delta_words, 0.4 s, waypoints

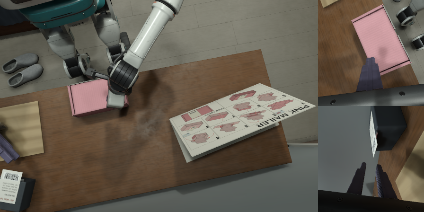R -544 905 -53, 68 14 -72, 4 97 22, 26. L -175 852 161, -33 94 -7, 5 10 99, 0. Camera 997, 0 99 15, 100 0 0

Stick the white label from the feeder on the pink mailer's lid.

R left 9 down 11 near 47 tipaway 0 L right 0
